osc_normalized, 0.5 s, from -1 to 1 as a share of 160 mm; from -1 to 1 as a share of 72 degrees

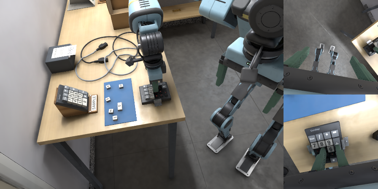R 418 -310 41, 0 0 -100, -57 -82 0, 26. L 432 13 271, 0 0 -100, 0 -100 0, 110. Base. Camera 787 105 663, -37 -52 -77, -73 68 -10

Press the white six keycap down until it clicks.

[0.054, 0.083, -0.003, 0.000, 0.000, 0.000, 0.52, 0.000, 0.000, 0.000, 0.000, 0.000, 0.000, -1.00, 0.000, 0.000, 0.000]
